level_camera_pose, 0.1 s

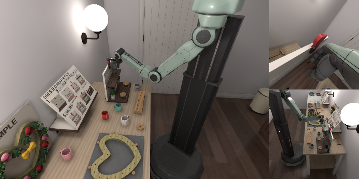R -193 651 1198, -11 99 -4, -26 1 97, 30, tips 20 30 148, 31 79 149, 8 82 150, -13 52 68. Base. Camera 896, 0 58 81, 100 1 0
R452663550489599496474501597030t500500500i500500500m500500500r500500500 B500500500

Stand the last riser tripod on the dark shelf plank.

R450665553488599497474500597016t499511497i499496499m500492498
